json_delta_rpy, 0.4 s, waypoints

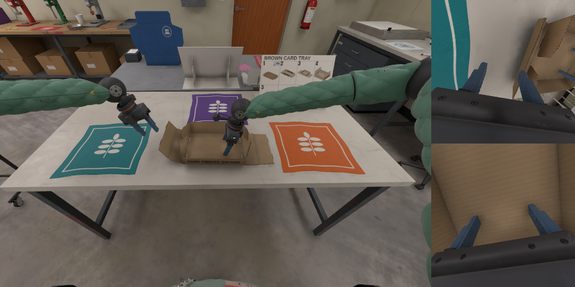R 693 -46 17, 1 26 -97, 100 -2 0, 90. L 698 292 103, 0 -37 -93, -2 -93 37, 58. Base. Head 0 45. Camera 143 2 587, 70 0 -71, 0 -100 0

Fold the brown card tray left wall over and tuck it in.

{"right": {"position": {"x": -0.4, "y": 0.5, "z": -6.3}, "rotation": {"roll": 0.1, "pitch": -0.1, "yaw": 0.0}}, "left": {"position": {"x": 0.3, "y": 4.0, "z": -2.1}, "rotation": {"roll": -0.1, "pitch": 0.0, "yaw": 0.0}}, "head": {"pan": 0.0, "tilt": -0.1}}
